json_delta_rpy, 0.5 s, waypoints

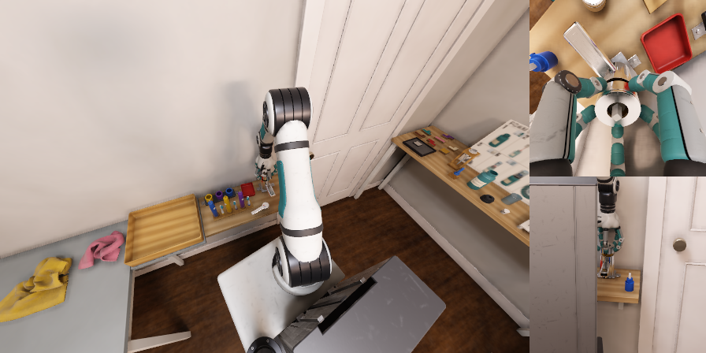R 552 -198 128, 0 0 -100, 98 -19 0, 56, tips 0 -36 147, 34 -12 146, 21 29 147, -22 30 146, -34 -11 146. Camera 8 145 900, 53 -33 -78, -53 -85 0

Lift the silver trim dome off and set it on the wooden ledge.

{"arm": {"position": {"x": -9.0, "y": -23.2, "z": 103.7}, "rotation": {"roll": 0.0, "pitch": 0.1, "yaw": 0.0}, "grip": 0.22, "thumb": {"thumb_x": 0.0, "thumb_y": 33.4, "thumb_z": -19.2}, "index": {"index_x": -41.5, "index_y": 14.2, "index_z": -27.4}, "middle": {"middle_x": -26.7, "middle_y": -36.6, "middle_z": -30.6}, "ring": {"ring_x": 26.2, "ring_y": -35.5, "ring_z": -28.2}, "little": {"little_x": 43.0, "little_y": 13.3, "little_z": -29.2}}}
